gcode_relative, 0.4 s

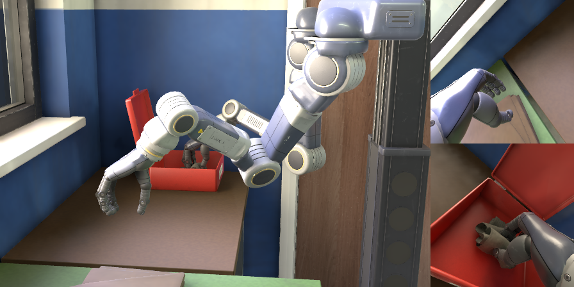R 420 -401 837, 9 0 -100, 99 -5 9, 12, tips 16 29 125, 21 56 126, 4 56 125, -13 51 122, -28 51 110. L 504 263 951, 0 0 -100, -99 15 0, 42, tips 15 -18 124, 21 -76 126, 4 -75 125, -12 -76 122, -28 -78 109. Base. Camera 271 1365 1362, 4 -97 -24, -100 -5 0

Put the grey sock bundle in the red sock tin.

T1 G91 G1 X0.0 Y0.0 Z0.0 A0.0 B0.0 C0.0 S56.9
T1 M100 (thumb) -1.1 -30.1 2.4
T1 M100 (index) 0.4 30.8 0.0
T1 M100 (middle) -0.3 27.5 0.1
T1 M100 (ring) 1.3 25.1 -0.7
T1 M100 (little) 1.2 21.9 -0.2
T2 G91 G1 X0.0 Y0.0 Z0.0 A0.0 B0.0 C0.0 S42.6
